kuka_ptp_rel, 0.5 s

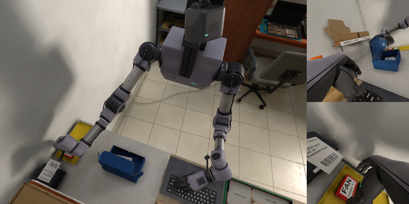R joints 50 17 31 -26 -76 84, 609 -561 896, 0 0 -100, -2 -100 0, 81, tips 15 -1 124, 25 95 125, 5 95 125, -15 94 122, -38 94 107. L joints 9 12 109 62 -71 -24, 523 152 944, 10 -54 -84, -74 52 -43, 29, tips 15 -25 125, 22 -69 126, 5 -69 126, -13 -69 122, -33 -70 109. Torso joints 488. Base. Camera 708 43 1921, -51 -18 -84, -35 94 1

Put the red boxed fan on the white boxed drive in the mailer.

R: PTP_REL {A1 -3.61, A2 -0.15, A3 -1.57, A4 -0.28, A5 8.56, A6 3.86}
R: GRIP(80.6)
L: GRIP(28.8)
